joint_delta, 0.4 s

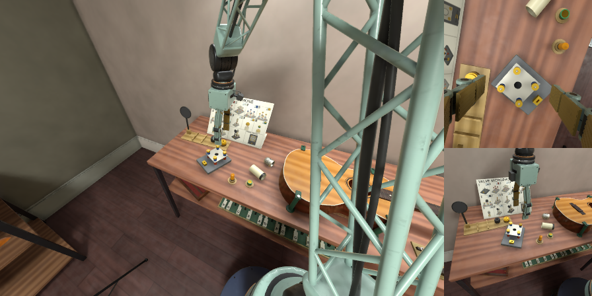R joints -13 22 112 0 46 127, 669 152 202, 0 0 -100, -91 40 0, 118. Torso joints 17. Base. Head -5 42. Camera 63 203 653, 74 -6 -67, -8 -100 0

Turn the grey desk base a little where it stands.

R468510488498505110531 B500500500
